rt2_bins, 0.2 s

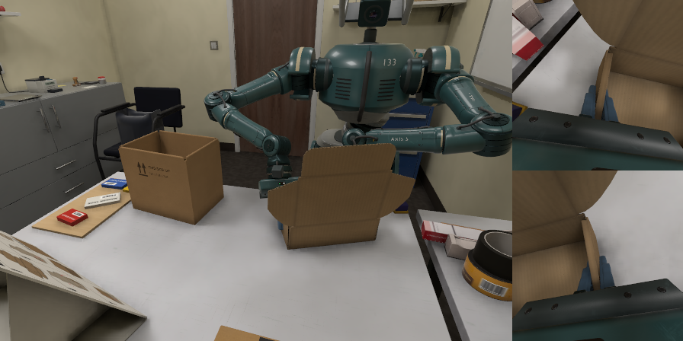R 515 -167 33, 49 23 -84, 42 -91 0, 9. L 425 33 36, 48 23 -84, 42 -91 -1, 9. Base. Camera 1105 -47 478, -86 -28 -43, -30 95 -2

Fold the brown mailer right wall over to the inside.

0 133 124 128 128 128 157 254 112 111 128 128 128 158 244 128 128 128
